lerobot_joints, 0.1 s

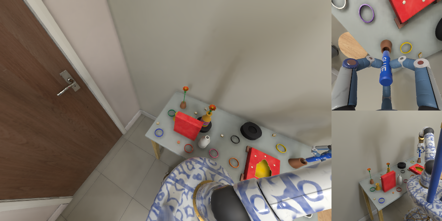R joints 44 49 1 67 -1 64 -68, 483 -404 149, 0 0 -100, 91 42 0, 17, tips 0 -18 132, 14 8 131, -14 8 131. Torso joints 535. Base. Camera 2 185 767, 49 27 -83, 48 -88 0
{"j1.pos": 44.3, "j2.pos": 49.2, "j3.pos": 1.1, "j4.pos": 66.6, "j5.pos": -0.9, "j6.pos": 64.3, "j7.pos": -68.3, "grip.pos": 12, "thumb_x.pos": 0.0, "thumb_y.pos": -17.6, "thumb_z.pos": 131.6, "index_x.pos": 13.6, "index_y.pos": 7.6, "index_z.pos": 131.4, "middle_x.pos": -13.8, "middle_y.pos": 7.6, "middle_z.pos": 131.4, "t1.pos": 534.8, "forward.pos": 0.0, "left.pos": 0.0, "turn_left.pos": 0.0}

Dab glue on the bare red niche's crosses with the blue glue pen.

{"j1.pos": 44.3, "j2.pos": 50.7, "j3.pos": 1.1, "j4.pos": 67.6, "j5.pos": -1.0, "j6.pos": 61.7, "j7.pos": -68.3, "grip.pos": 1, "thumb_x.pos": 0.0, "thumb_y.pos": -10.5, "thumb_z.pos": 127.5, "index_x.pos": 2.3, "index_y.pos": 1.0, "index_z.pos": 123.7, "middle_x.pos": -2.4, "middle_y.pos": 1.0, "middle_z.pos": 123.7, "t1.pos": 534.8, "forward.pos": -0.1, "left.pos": -0.1, "turn_left.pos": 0.0}
